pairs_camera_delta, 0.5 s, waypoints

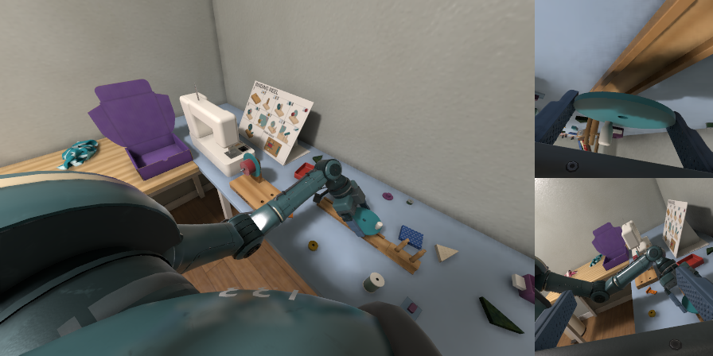R 394 90 171, -69 -44 58, 71 -25 66, 110. L 304 133 568, 62 75 23, 51 -61 61, 97. Base. Head 32 43. Camera 536, 0 -73 -68

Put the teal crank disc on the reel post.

R: position x=+0 y=+0 z=+0 | L: position x=-133 y=-76 z=-56 rotation rx=+22.4 ry=+20.0 rz=-1.8 grip=-10 | base forward=+0 left=+0 turn_left=+0.0
